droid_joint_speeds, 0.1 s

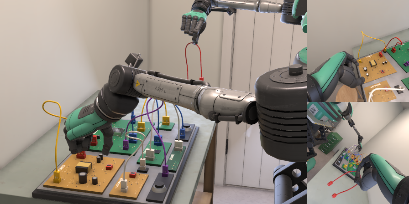R joints 56 79 -44 69 147 -99 -100, 432 -421 219, 12 47 -87, -7 88 47, 0, tips 17 40 108, 19 53 109, 7 45 63, -11 43 56, -22 42 51. L joints 77 74 -80 115 62 -45 62, 525 227 123, 4 -37 -93, -100 -9 -1, 26, tips 15 -18 124, 15 -75 126, 6 -44 74, -10 -40 66, -22 -39 60. Torso joints 249. Base. Camera 183 1012 514, 25 -91 -32, -97 -26 0

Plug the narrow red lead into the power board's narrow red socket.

[0.00, 0.00, 0.00, 0.00, 0.00, 0.00, 0.00, 1.00, 0.000, 0.000, 0.000, 0.000, 0.000, 0.000, 0.000, 0.000, 0.000, 0.000, 0.000, 0.000, 0.000, 0.000, 0.000, 0.00, 0.00, 0.00, 0.00, 0.00, 0.00, 0.00, 0.73, 0.000, 0.000, 0.000, 0.000, 0.000, 0.000, 0.000, 0.000, 0.000, 0.000, 0.000, 0.000, 0.000, 0.000, 0.000, 0.000, 0.000, 0.000, 0.00]
